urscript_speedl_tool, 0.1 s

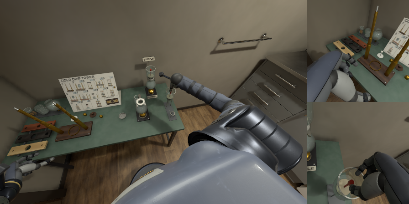R 142 580 570, -12 99 6, 44 0 90, 13, tips 16 27 125, 15 66 125, 7 43 74, -10 40 66, -21 39 60. L -511 535 84, 15 77 62, 97 0 -24, 49, tips 15 -3 125, 15 -90 125, 6 -44 74, -10 -40 66, -21 -39 59. Head -33 53. Camera 803, 0 80 61, 100 0 0

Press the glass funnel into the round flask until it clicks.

speedl(in_tool([-0.024, -0.013, -0.049, -0.05, 0.28, 0.06]), a=5) # right
rq_move(211) # right
set_thumb([0.000, 0.000, 0.000]) # right
set_index([0.000, 0.000, 0.000]) # right
set_middle([0.000, 0.000, 0.000]) # right
set_ring([0.000, 0.000, 0.000]) # right
set_little([0.000, 0.000, 0.000]) # right
speedl(in_tool([0.000, 0.000, 0.000, 0.00, 0.00, 0.00]), a=5) # left
rq_move(126) # left
set_thumb([0.000, 0.000, 0.000]) # left
set_index([0.000, 0.000, 0.000]) # left
set_middle([0.000, 0.000, 0.000]) # left
set_ring([0.000, 0.000, 0.000]) # left
set_little([0.000, 0.000, 0.000]) # left
set_head([0.00, 0.00])
